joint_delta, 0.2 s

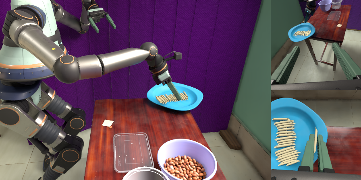R joints 62 49 -60 78 -126 64 32, 633 -356 69, 56 -4 -83, -9 -100 -2, 7. L joints 42 44 -27 142 -107 68 5, 360 35 254, 38 -81 -45, -92 -38 -9, 80. Torso joints 260. Camera 351 -1101 516, 13 87 -48, 99 -13 2

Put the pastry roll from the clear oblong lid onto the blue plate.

R501475497454541456389501
